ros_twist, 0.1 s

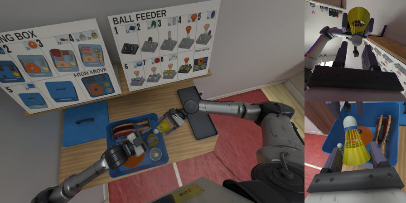R 299 -117 1057, -21 89 -41, 97 23 0, 65. L 279 -39 1109, 22 -94 -26, 97 22 1, 36. Base. Head -21 67. Camera 215 -20 1654, 37 -14 -92, -35 -94 0

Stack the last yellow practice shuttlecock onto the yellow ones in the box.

right_twist: {linear: {x: 0.000, y: 0.000, z: 0.000}, angular: {x: 0.00, y: 0.00, z: 0.00}}
right_gripper: {position: 0.064}
left_twist: {linear: {x: 0.016, y: -0.065, z: -0.028}, angular: {x: 0.00, y: -0.01, z: -0.05}}
left_gripper: {position: 0.036}
cmd_vel: {linear: {x: 0.000, y: 0.000}, angular: {z: 0.00}}
head: {pan: 0.00, tilt: 0.00}
